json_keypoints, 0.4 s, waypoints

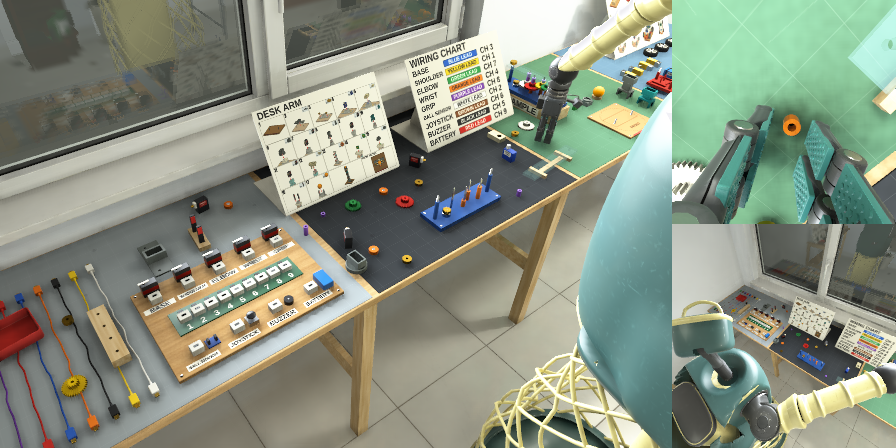R 835 -480 25, 0 0 -100, -62 78 0, 29. Base. Camera -286 824 1017, 68 -32 -66, -43 -90 0
{"arm": {"points": [834.6, -479.9, 145.5, 849.8, -498.7, 25.4, 819.3, -460.3, 25.5]}, "base": [0.0, 0.0, 0.000]}

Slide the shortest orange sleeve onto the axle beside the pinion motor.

{"arm": {"points": [833.7, -479.2, 138.1, 849.2, -498.0, 18.1, 818.8, -459.6, 18.1]}, "base": [-0.1, 0.0, 0.000]}
